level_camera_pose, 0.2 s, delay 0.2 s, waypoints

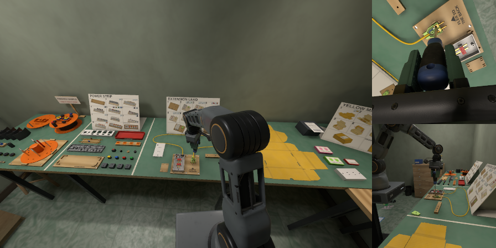R 55 554 461, 15 99 -8, -43 -1 -90, 31. Base. Camera 745, 0 65 76, 100 0 0
R514639365515599492457499410031 B500500500

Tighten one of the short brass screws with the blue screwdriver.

R514639365510599487420500440022
